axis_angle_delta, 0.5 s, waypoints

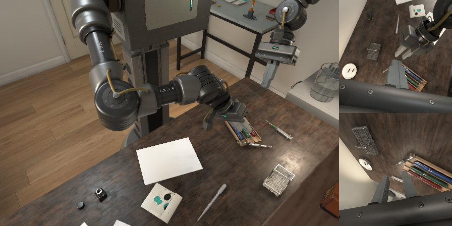R 518 51 112, 42 50 -76, -82 -16 -55, 28. L 501 113 269, 31 -51 -80, -95 -21 -23, 0. Base. Camera 823 -438 707, -60 37 -71, 52 85 0

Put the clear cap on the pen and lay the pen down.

right position: 2.0 3.6 0.0; rotation: 0.22 0.60 -0.77 20.1; gripper: 2.1
left position: 2.1 1.9 2.4; gripper: 4.0
base: 0.0 0.0 0.0
